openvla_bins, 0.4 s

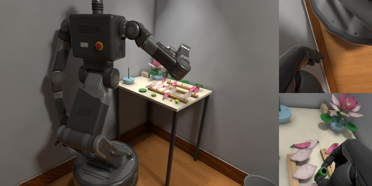R 217 -166 1322, -33 89 31, -9 -35 93, 7, tips 15 31 124, 16 62 125, 7 45 63, -10 41 56, -22 41 51. L -587 388 1268, -36 89 -29, -22 -38 -90, 96, tips 15 12 123, 21 -106 124, 4 -106 125, -13 -107 122, -28 -104 102. Base. Camera 1256, 3 -93 -36

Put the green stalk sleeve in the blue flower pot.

70 92 157 128 119 124 0 128 128 128 128 128 128 128 128 128 128 128 128 128 128 128 128 128 128 128 128 128 255 128 128 128 128 128 128 128 128 128 128 128 128 128 128 128 128 128 128
